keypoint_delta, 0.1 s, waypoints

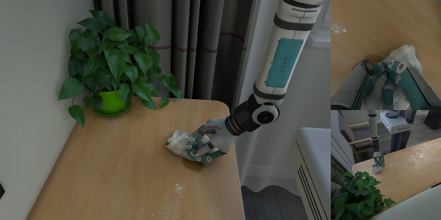R 89 624 582, -65 75 9, 36 20 91, 8, tips 0 -10 147, 9 -4 146, 8 7 146, -2 14 147, -11 -6 148. Camera 651, 0 62 78, 100 -1 0

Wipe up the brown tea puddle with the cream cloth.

R490500451503501505497499491t500505497i494503497m494496496r501489495l509506494
